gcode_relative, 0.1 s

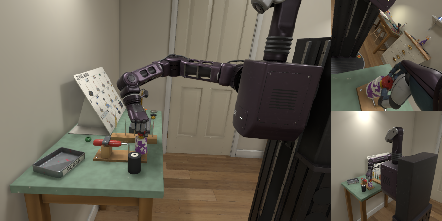R 440 -40 93, 1 0 -100, -62 79 0, 16, tips 13 20 91, 14 59 92, 6 38 53, -9 36 47, -18 36 43. Base. Camera 338 602 400, 3 -95 -30, -100 -5 7

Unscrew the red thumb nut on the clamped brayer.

G91 G1 X0.8 Y-0.4 Z-0.5 A-0.1 B0.0 C-10.8 S23.3
M100 (index) -0.2 1.2 -0.3
M100 (middle) 0.0 -1.0 4.0
M100 (ring) 0.0 1.0 2.0
M100 (little) 1.0 -1.0 1.0
